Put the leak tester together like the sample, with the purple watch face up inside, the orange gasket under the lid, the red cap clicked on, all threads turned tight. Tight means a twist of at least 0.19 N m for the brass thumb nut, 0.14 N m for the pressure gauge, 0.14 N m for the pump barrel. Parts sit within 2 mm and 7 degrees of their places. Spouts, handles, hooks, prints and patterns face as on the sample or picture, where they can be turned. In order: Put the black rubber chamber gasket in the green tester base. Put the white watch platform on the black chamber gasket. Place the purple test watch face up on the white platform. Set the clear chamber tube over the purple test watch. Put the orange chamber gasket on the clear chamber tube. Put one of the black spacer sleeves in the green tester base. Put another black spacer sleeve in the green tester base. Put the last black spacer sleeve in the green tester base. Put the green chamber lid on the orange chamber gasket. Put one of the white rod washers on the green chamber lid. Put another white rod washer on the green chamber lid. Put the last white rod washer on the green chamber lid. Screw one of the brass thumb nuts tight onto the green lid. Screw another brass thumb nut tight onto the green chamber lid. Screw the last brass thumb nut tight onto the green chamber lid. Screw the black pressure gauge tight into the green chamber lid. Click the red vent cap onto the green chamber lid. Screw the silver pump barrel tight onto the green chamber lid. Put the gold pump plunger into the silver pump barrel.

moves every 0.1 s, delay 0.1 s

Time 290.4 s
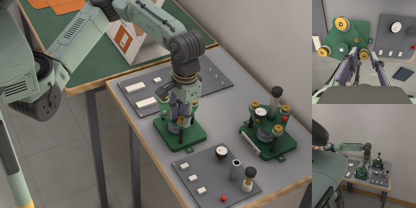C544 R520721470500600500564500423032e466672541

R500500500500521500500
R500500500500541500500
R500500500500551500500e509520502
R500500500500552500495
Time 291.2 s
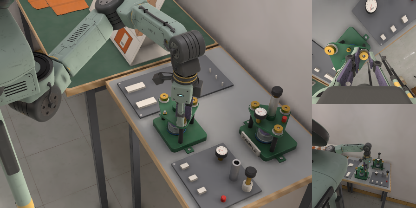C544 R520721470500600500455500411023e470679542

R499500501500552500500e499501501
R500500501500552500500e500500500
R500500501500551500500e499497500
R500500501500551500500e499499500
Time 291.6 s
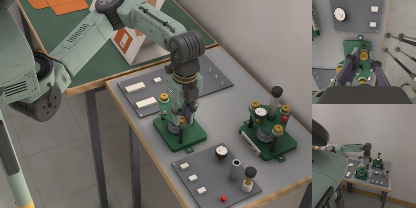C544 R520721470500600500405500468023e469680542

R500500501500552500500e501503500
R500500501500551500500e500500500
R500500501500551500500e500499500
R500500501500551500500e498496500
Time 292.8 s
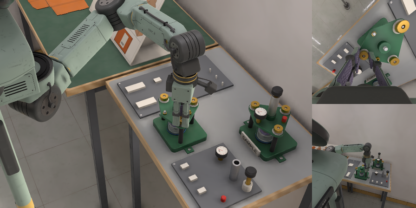C544 R520721470500600500551500586023e471683542

R500500500500530500500
R500500501500511500500
hold
hold
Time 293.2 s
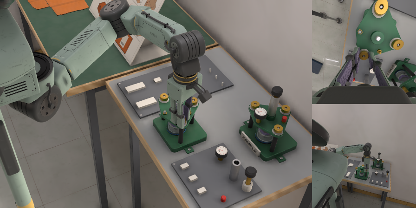C544 R520721470500600500572500569023e473687542

R500500501500499500510e496492501
R500500500500494500500e492482501
R500500500500476500500e489475500
R500500500500458500500
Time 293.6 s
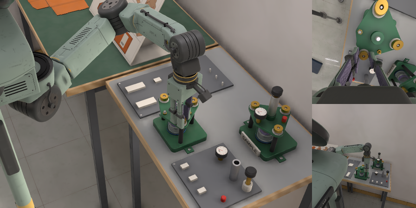C544 R520721470500600500566500575033e470680542

R500500500500451500500
R500500500500449500500
R500499500500449500500e492482498
R499499500500448500500
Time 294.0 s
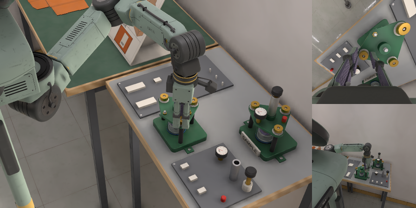C544 R520721470500600500490500599033e467673542

R499500500500448500500e495491499
R500500500500449500500e501502500
R500500500500449500500e500501500
R500500500500453500482e501503501
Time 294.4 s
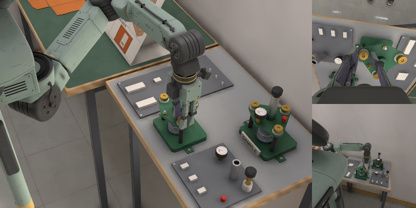C544 R520721470500600500429500571033e466671541

R500499500500471500500
R500500500500493500500
R500500500500510500500
R499500500500523500500
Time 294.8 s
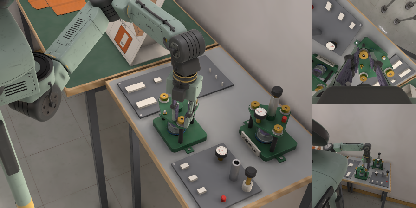C544 R520721470500600500411500545024e466673542

R500500500500537500500e507516502
R499500500500547500500
R499500500500546500490e508518501
R499500500500539500500e502504500
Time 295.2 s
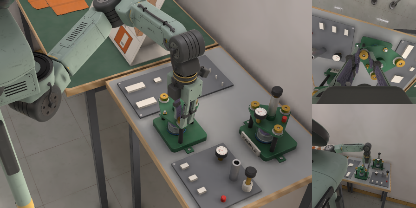C544 R520721470500600500455500589023e470680542

R499500500500534500500e498496500
R499500500500529501500
R499500501500524501500e502505500
R498500501500520500500
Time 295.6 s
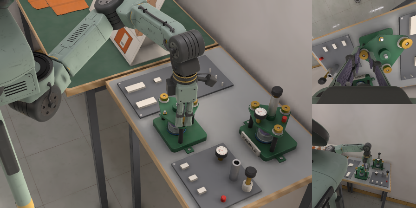C544 R520721470500600500497500600023e470681542

R498500500500512500500
hold
hold
R499500501500509501500e495489500
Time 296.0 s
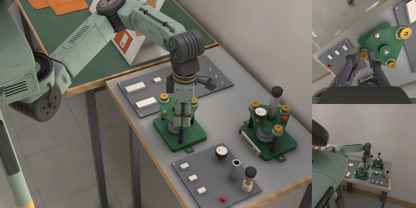C544 R520721470501600500508500600023e470682543

R499500501501516501500e494486500
R499500501501511500500
hold
hold
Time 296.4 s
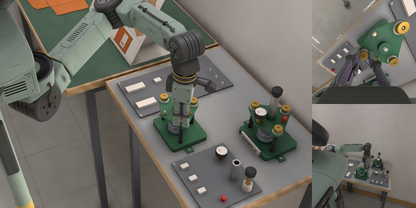C544 R520721470500600500522500598023e469679542

R499500501500501500511
R500500501
hold
hold
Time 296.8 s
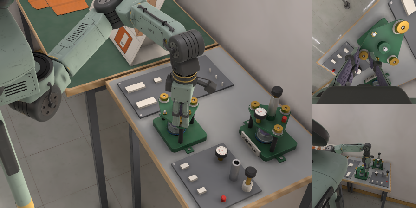C544 R520721470500600500523500597034e469679543

R500499499
R500493499
R501487499500499500513
R507491497500495500500
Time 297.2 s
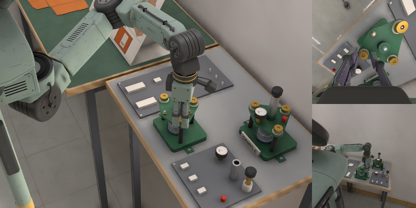C544 R520719470500600500523500597034e469678542

R515500494500490500500e509493490
R525509489500487500500e516495485
R532515485500487500500e522499481
R536519484500485500500e525504479
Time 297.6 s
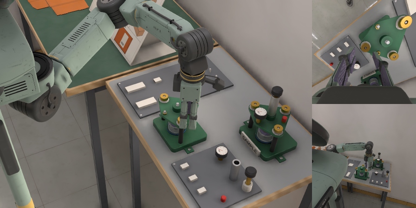C544 R528720467500600500508500600047e476676536

R536520484500484500500e524505478
R535521484500485499500e523506478
R533521485500486499500e521507479
R524519489500488499500
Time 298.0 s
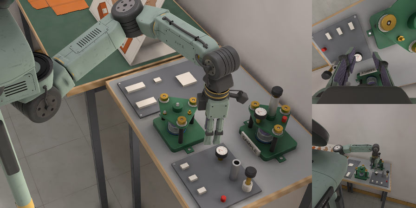C544 R543729460499600500485500599047e486679526

R515515493500491499500
R507508497500495499500
R502503499
hold
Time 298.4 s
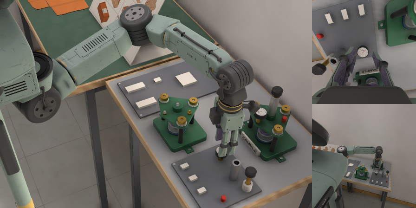C544 R549734457500600501474499597047e489681523

hold
R500506499500496500500
R499512498500493500500
R499514498
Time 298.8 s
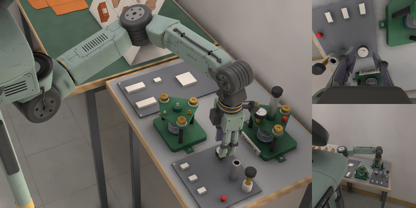C544 R549736457500600500470499595047e489682524

R500512499
R500507500
R500503500
hold
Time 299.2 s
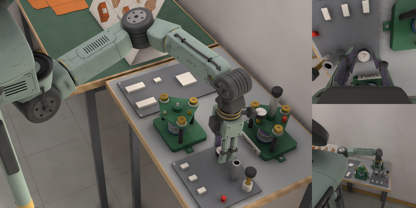C544 R549740456500600500468500595047e489684524

R500500500500499500482
hold
hold
hold
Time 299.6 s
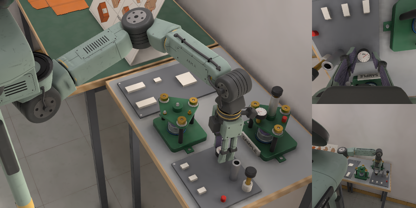C544 R549740456500600500467500595035e489684524

hold
hold
R500498500500500500493
R497492501500500500504e496493502
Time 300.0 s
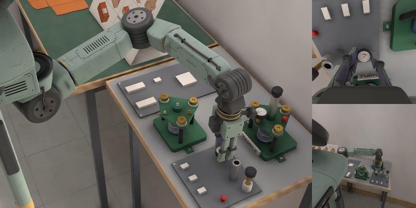C544 R549739456500600500467500594034e489683524

R493483503500499500500e493488504
R486473508500498500500e488486509
R479466512500497500500e482482513
R474463515500497500500e478481516
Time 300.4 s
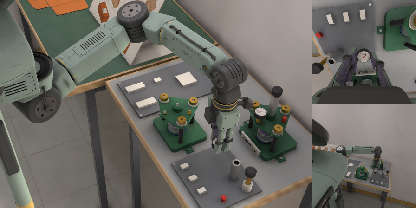C544 R543729459501600500465500594034e484677528

R472463516500497501500e476481516
R469465518500496501500e474482517
R466469519500496501500e471485519
R463477521500495501500e468489521
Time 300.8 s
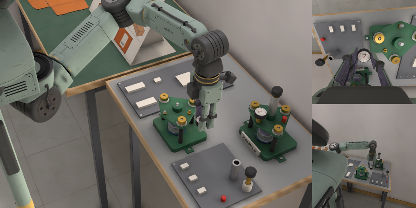C544 R528713468501600500459500591034e472669535

R460485522500494501500e465493522
R460491522500495501500e464497522
R462496522500496501500e465501521
R472503516500497501500e474503516
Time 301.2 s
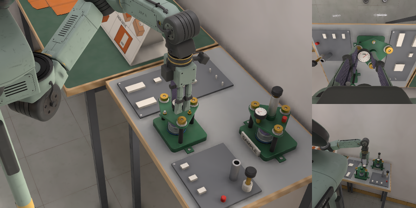C544 R513710476501600500453501588034e457668545

R482506510500497501500
R491505505
hold
hold
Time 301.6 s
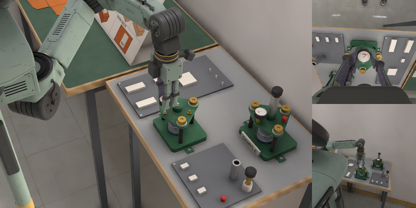C544 R508711479500600500451500587034e452669548

hold
R500501500
R500503500
R501505499500499500500
R501505499
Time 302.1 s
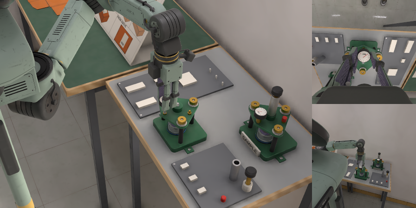C544 R508713479500600500450500587034e452670548

R500505500
R500505501
R500504500
hold
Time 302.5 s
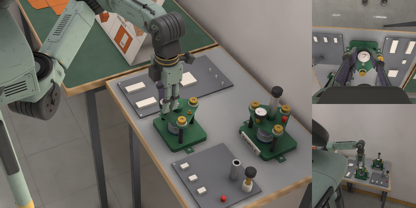C544 R508715479500600500450500587034e453670548

hold
R501501500500523500500e506511502
R501501500500546500500
R501500500500554500500e509517503
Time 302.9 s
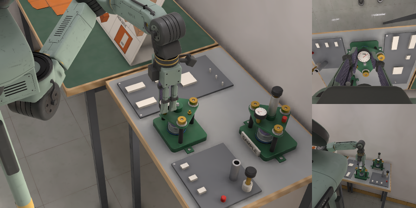C544 R508715479500600500491500600034e456675549

R501500500500555500500e505508501
R501500500500554500500e508514501
R501500500500551500500e508514501
R501500500500532500500
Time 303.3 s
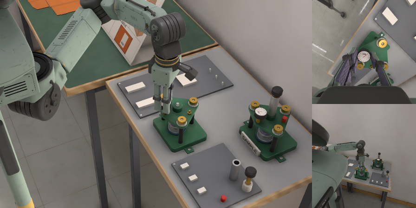C544 R508715479500600500561500579034e459680549

hold
hold
hold
R500500500500500500500
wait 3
R501500500500499500510
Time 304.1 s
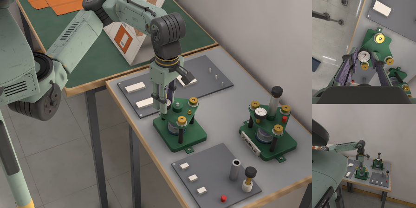C544 R508715479500600500565500576034e459681549

R501500500500494500500
R500500500500476500500e492487500
R500500501500457500500
R500500501500448500500e484475498
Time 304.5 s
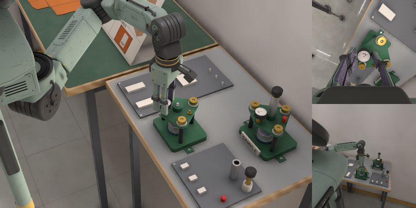C544 R508715479500600500526500597044e457677549

R500500500500447500500
R499499500500446500500e489481497
R499499499500447499500e493488498
R500500500500446499500e498497499
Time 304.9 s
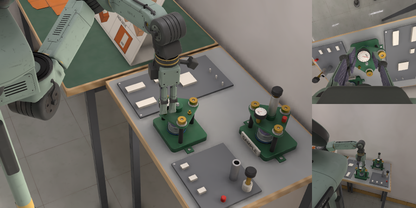C544 R508714479500600500457500590044e452668548

R500501500500446500500e502504501
R500500500500446500500e500500500
R500500500500446500500e500500500
R500500500500446500500e498497499
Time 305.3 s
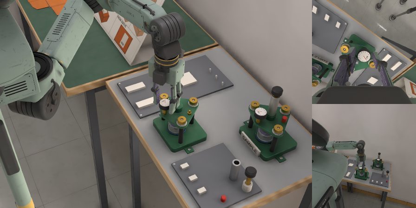C544 R508715479500600500405500532044e452669548

R500500500500446500500e499498499
R500500500500446500500e502503501
R500500499499446500500e500500500
R500500500500447500500e499498500
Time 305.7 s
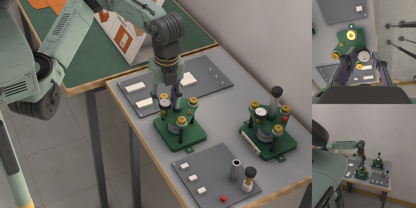C544 R508715479500600500411500454044e452668548

R500500500500446500500e502503501
R500500499500446500500e501500500
R500500500500446500500e500499499
R500500500500447500500e501503501
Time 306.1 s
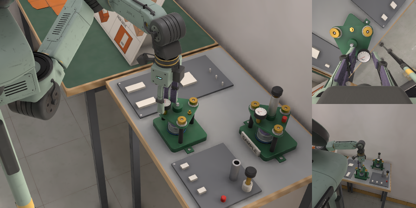C544 R508715479500600500472500404044e452668548

R500500500500447500500e500500500
R501500500500447500500e499498500
R500500500500446500500e499499500
R500500500500447500500e500500500
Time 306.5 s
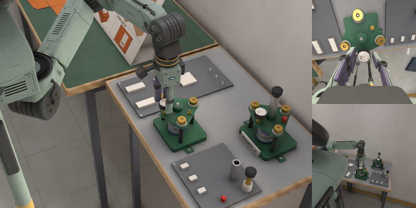C544 R508715479500600500549500413044e452668548

R500500501500446500500e500502501
R500500500500446500500e500501501
R500500500500445500500e497496499
R500500500500447500500e498498500
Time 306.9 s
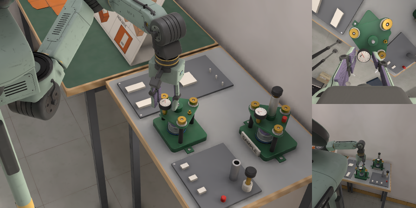C544 R508715479500600500599500486044e451667547

R500500500500451500485
R500500500500471500500e496494499
R500500500500495500500
R500500500500522500500
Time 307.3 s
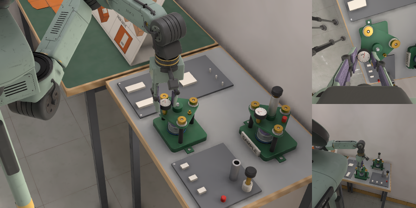C544 R508715479500600500598500520035e451666547

R501500500500544500500
R501500500499553500500
R501500500499555500493e512523504
R501500499500555500504e506509501
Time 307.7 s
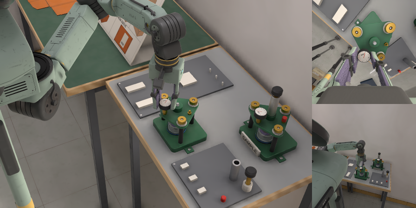C544 R508715479500600500582500442034e456677549

R500500499500555499500e501501500
R500500500500555500500e501503501
R500500500500553500500e500500500
R500500500500555500500e497496500
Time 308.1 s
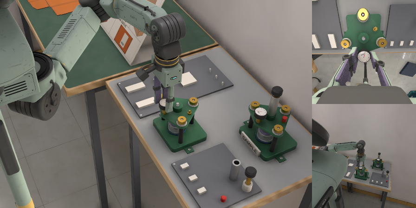C544 R508715479500600500524500403034e457677549

R500500500500555500500e499499500
R500500500500553500500e499499500
R500500500500554500500e501501500
R500500500500554500500e500500500
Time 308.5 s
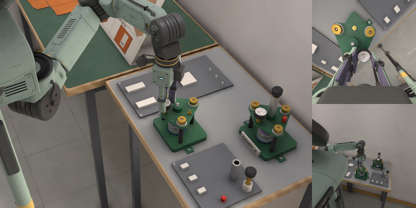C544 R508715479500600500446500416034e457677549

R500500500500555500500e500500500
R500500500500555500500e501503501
R500500500500554500500e500500500
R500500500500554500500e497496500
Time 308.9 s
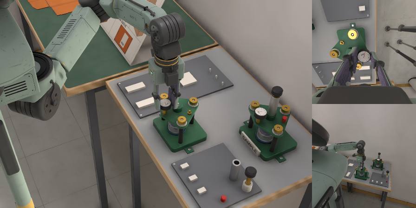C544 R508715479500600500400500492034e457677549

R500500500500555500500e499499500
R500500500500554500500e499499500
R500500500500555500500e501502500
R500500500500555500500e501502500
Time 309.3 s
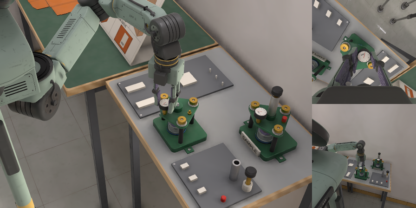C544 R508715479500600500419500559034e456677549

R500500500500555500500e500500500
R501500500500553500500e502502500
R501500500500554500500e500500500
R501500500500554500500e497495500
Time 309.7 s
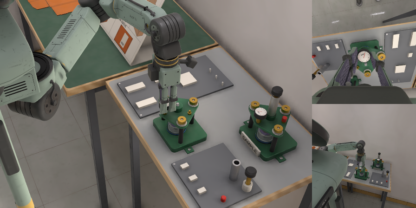C544 R508715479500600500488500599034e457677549

R501500500500554500500e500500500
R501500500500555500500e508513501
R501500500500552500500
R501500500500533500500e509515500
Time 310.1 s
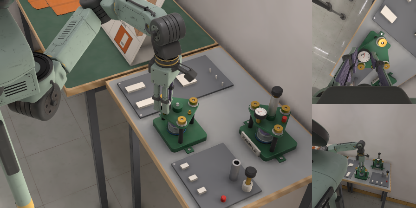C544 R508715479500600500567500574034e459682550

hold
hold
hold
R501500500500499499510
